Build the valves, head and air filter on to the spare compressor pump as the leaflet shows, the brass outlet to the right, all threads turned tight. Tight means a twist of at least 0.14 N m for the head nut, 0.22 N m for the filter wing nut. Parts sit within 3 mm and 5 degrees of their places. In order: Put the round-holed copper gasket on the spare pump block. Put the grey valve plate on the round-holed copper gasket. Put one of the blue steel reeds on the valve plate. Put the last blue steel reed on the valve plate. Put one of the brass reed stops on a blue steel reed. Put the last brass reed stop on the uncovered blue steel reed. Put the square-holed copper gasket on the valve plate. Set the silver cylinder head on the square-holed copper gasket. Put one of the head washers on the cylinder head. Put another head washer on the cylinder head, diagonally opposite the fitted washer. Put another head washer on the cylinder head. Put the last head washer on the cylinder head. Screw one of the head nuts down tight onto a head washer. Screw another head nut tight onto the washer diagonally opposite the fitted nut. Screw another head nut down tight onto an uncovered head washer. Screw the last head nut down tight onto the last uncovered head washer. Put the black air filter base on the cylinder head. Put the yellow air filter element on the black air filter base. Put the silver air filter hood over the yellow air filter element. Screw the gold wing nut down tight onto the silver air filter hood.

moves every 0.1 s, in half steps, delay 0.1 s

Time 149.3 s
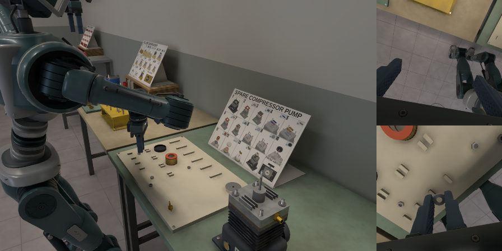C524 R453631491500600501493501400017e490567428 L371526580499600501559501420110e305488548

R564464409500520500500
R563464411500520500500
R561464410498520499500
R563464411498522499500
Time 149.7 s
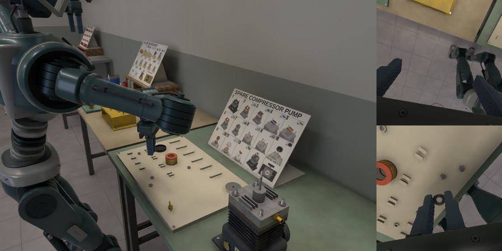C524 R466624472500600501478501402017e490559403 L371526580500600501559501420110e305488548

R564464409500522500500
R564464409500522500500
R564464409500520500500
R565464412500520500500
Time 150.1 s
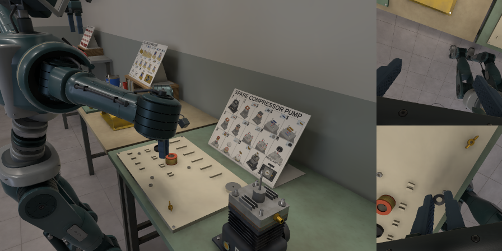C524 R480616453501600501463501407017e482551380 L371526580499600501559501420110e305488548

R565464412500522500500
R563464411500522500500
R564464409497520501500
R564464409497520501500
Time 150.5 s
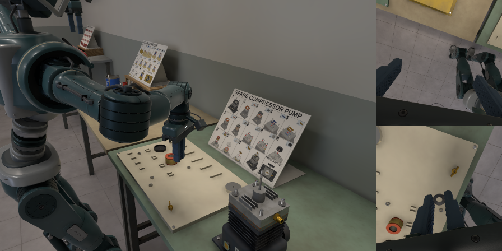C524 R494608434501600502450502414017e470544364 L371526580499600501559501420110e305488548

R566464410500520500500
R566464410501522498500
R563464411500522500500e471496478
R563464411498520499500e478500486
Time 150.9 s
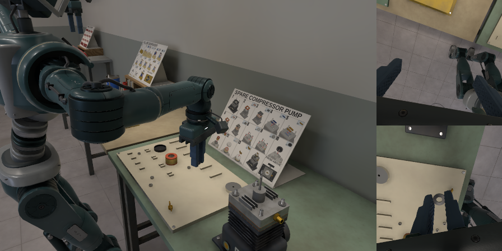C524 R507601415501600501437502422017e460540356 L371526580499600501559501420110e305488548

R565464412498520499500e487502491
R567464409498520499500e495500497
R566464410500522500500e504502502
R564464409500522500500
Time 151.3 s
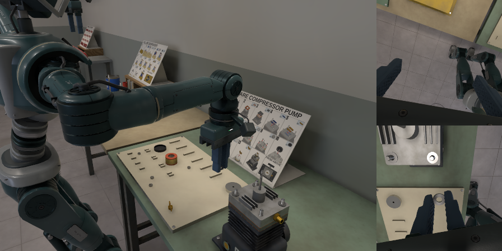C524 R521593396501600501427501432017e457541354 L371526580499600501559501420110e305488548

R565468412498520499500
R561478415498518499500
R555502425498518499500
R544528438498514499500
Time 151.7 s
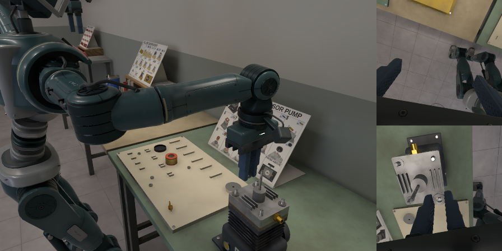C524 R532587381500600502418501442017e460541356 L371526580499600501559501420110e305488548

R530550460498510499500
R516558479
R508554493
R504542497
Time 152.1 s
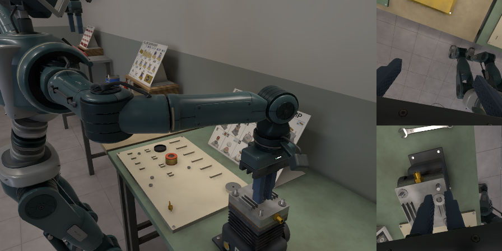C524 R539596371500600501414501449017e464542359 L371526580499600501559501420110e305488548

R500524500
hold
hold
hold
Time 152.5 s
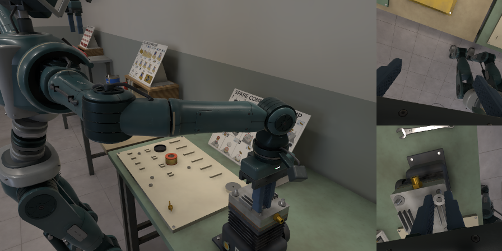C524 R539602371501600501414501449017e464542359 L371526580499600501559501420110e305488548

R501506498499500497500
R502514496497500496500
R501518498496500498500
R500516500
R500516500
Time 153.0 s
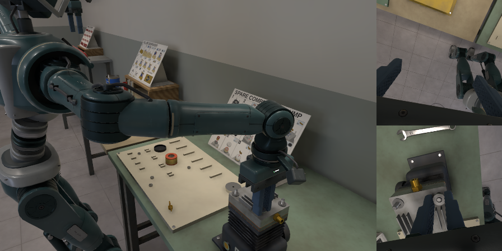C524 R539604371502600500414502449017e464542359 L371526580499600501559501420110e305488548

R500514500
hold
hold
R500502500
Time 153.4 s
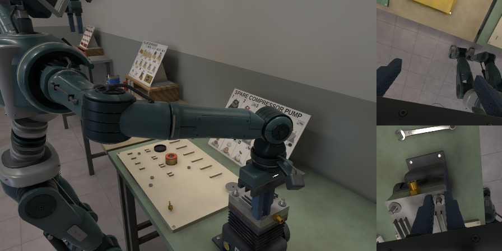C524 R539606371502600499414502449017e464542359 L371526580499600501559501420110e305488548

hold
R500502500500500500506
hold
hold
hold
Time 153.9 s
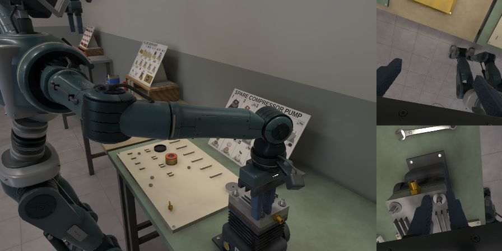C524 R540606371502600499414502449023e464542359 L371526580499600501559501420110e305488548

R500498500
R500478500
R499454502
R490428510
R479416527
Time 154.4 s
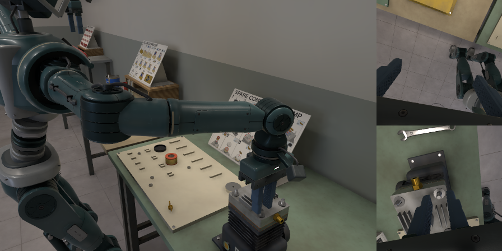C524 R539600371502600499414502449023e463542359 L371526580499600501559501420110e305488548

R458436553500498500500
R438468574499496502500e471496478
R428500584501496503500e470500480
R427520586501496503500e474502484
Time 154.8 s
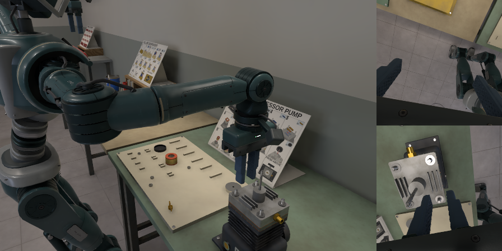C524 R529589382503600499415501447023e459540355 L371526580499600501559501420110e305488548

R428540584501496503500
R432552582501496503500
R432558582502496501500
R433558580502496501500
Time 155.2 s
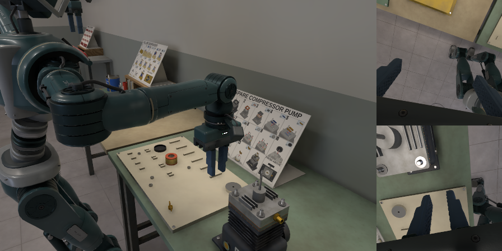C524 R517596397502600499416501445023e455540353 L371526580499600501559501420110e305488548

R434556578502494501500
R435558579501494503500
R435558579501496503500
R435556576502496501500
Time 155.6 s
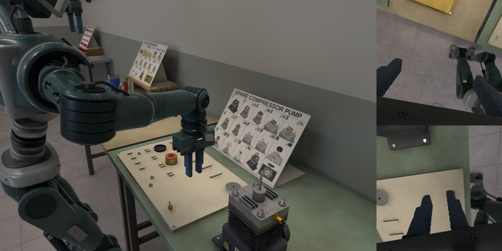C524 R501609416501600499419501442023e457540354 L371526580499600501559501420110e305488548

R435556576502496501500
R435556576502496501500
R435556579502496501500
R436556577500496500500
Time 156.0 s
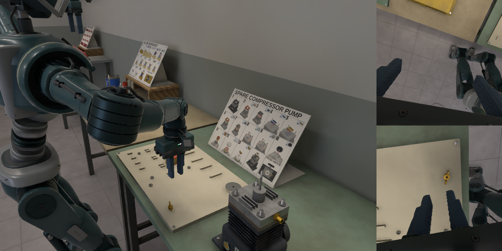C524 R488621432501600500420501440023e466544361 L371526580499600501559501420110e305488548

R436556577499496502500e562538567
R436556575499496502500e559542577
R441552573500496500500e553544580
R445548566502496501500
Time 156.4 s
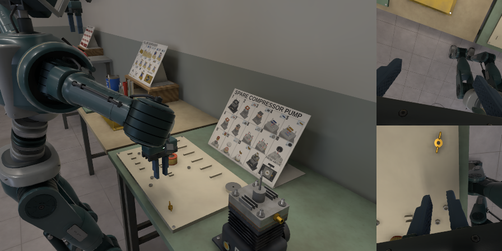C524 R474633448500600499422500437023e478552375 L371526580499600501559501420110e305488548

R457538552502496501500
R471526534
R484512517
hold
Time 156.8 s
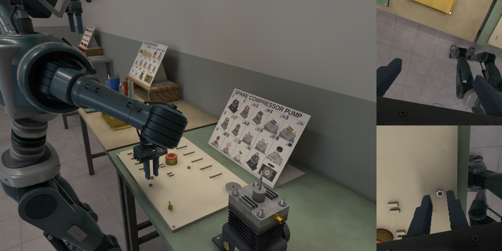C524 R466640458500600500423500436023e485560388 L371526580499600501559501420110e305488548

hold
hold
R497518505500496500497
R493538512500494500497
R493548510500494500500
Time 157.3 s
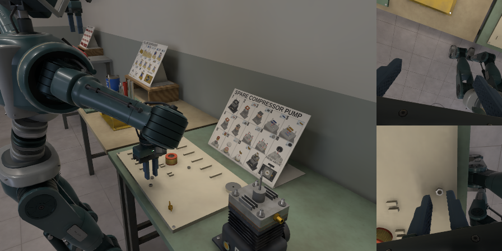C524 R466641458500600500424500435023e485562389 L371526580499600501559501420110e305488548

R496544507
R497534501
R500522500
R500512500
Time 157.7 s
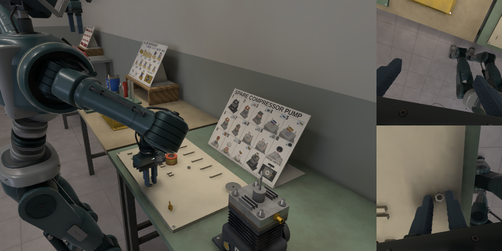C524 R464650460500600500426500433020e485566393 L371526580499600501559501420110e305488548

hold
R500502500
hold
R500502500500500500480
hold
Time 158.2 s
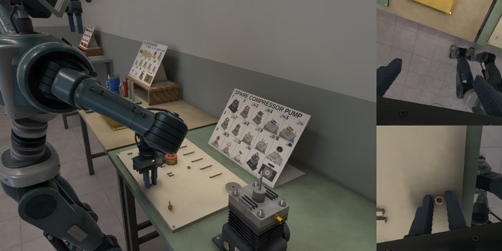C524 R464651460500600500426500433020e485567393 L371526580499600501559501420110e305488548

hold
hold
R498498499
R501480498
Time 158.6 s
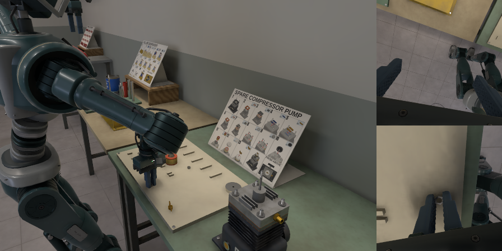C524 R465651460500600500426500433012e485567393 L371526580499600501559501420110e305488548

R507458495500498500500
R525440479500496500500
R544432460500492500500
R560430446500488500500
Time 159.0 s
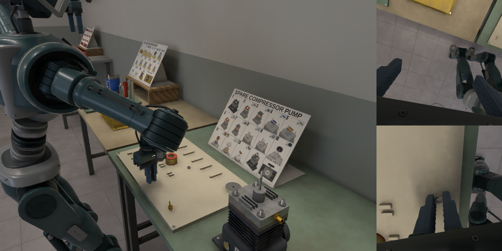C524 R467644458500600500427500432012e485563389 L371526580499600501559501420110e305488548

R565432442500488500500
R567434443500488500500
R566434440500488500500
R566434440500486500500
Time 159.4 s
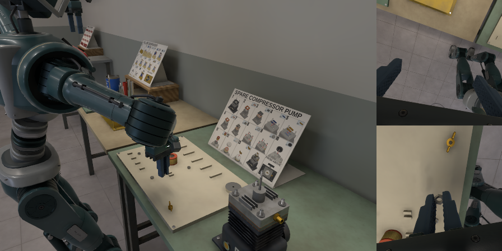C524 R480629446501600501433501426012e478551374 L371526580499600501559501420110e305488548

R568432441500486500500
R568434441500486500500
R568434441500488500500
R569434439500488500500
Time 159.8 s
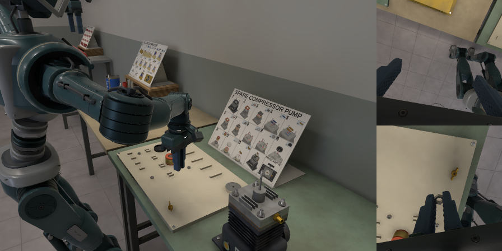C524 R494615434501600501440501420012e469545363 L371526580499600501559501420110e305488548

R569434439500486500500
R569434439498486499500
R568434441498488499500
R568434441500488500500
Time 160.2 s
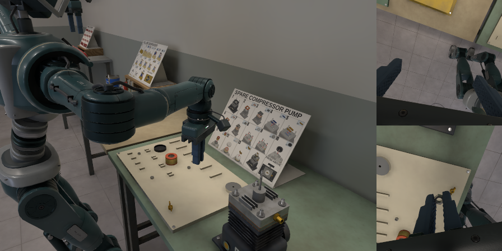C524 R508601421501600501448501415012e464542359 L371526580499600501559501420110e305488548

R568436441500486500500
R569434439498486499500
R569434439498486499500
R569436439498488499500
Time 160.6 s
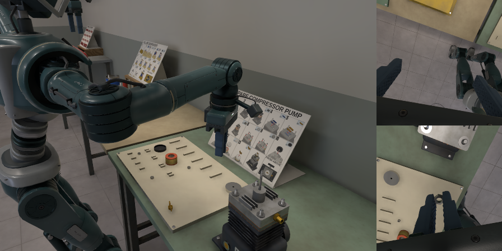C524 R522587408500600501456501410012e464541359 L371526580499600501559501420110e305488548

R569440437498488499500
R576450434499486497500
R579464431499486497500e540490539
R580484429498488499500e542486545 Le499496502
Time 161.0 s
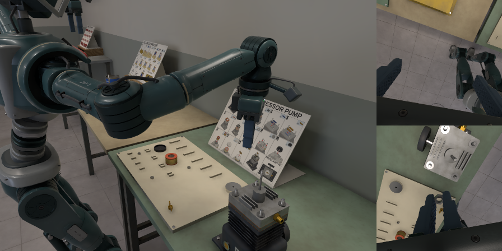C524 R537575395500600501465501406012e470541365 L371526580499600501559501420110e305488548

R577504432498488499500
R560530446
R542550463496494498500
R522560480
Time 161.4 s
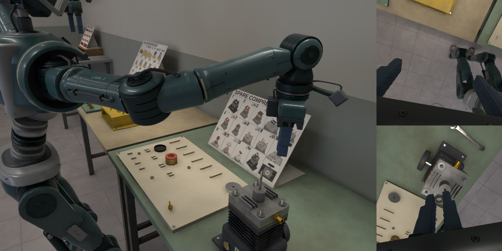C524 R551575382500600502472502404012e479539374 L371526580499600501559501420110e305488548

R509558491
R504556497
R501556498
R500556500
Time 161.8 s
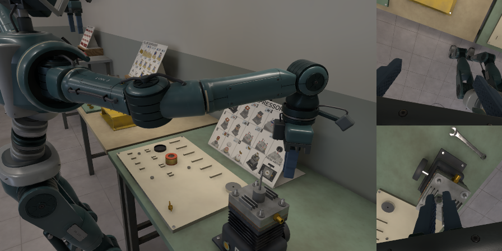C524 R555587380500600500474501404012e480542375 L371526580499600501559501420110e305488548

R500554500
R500548500
R500538500
R500522500
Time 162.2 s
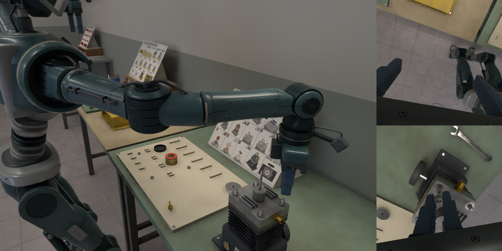C524 R555598380500600500474501404012e479545374 L371526580499600501559501420110e305488548

R500508500
hold
hold
R500502500500490500500
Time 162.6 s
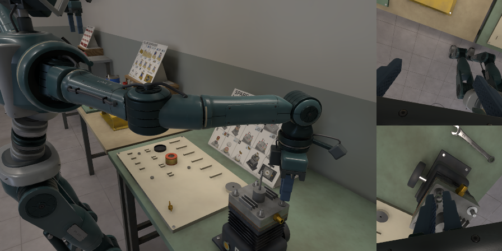C524 R555601380501600501473501404012e479545374 L371526580499600501559501420110e305488548

R497504501500480500500
R497508501500480500500
R499508502500486500500
R500510500
